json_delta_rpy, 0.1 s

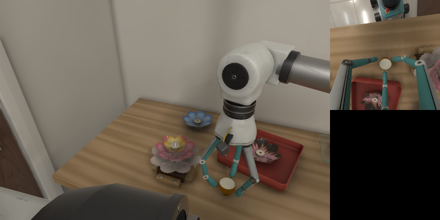R 424 -161 40, 0 0 -100, 71 71 0, 52, tips 0 -32 199, 28 16 200, -28 16 200. Camera 20 -143 487, 81 27 -52, 29 -96 -4

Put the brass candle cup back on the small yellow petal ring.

{}
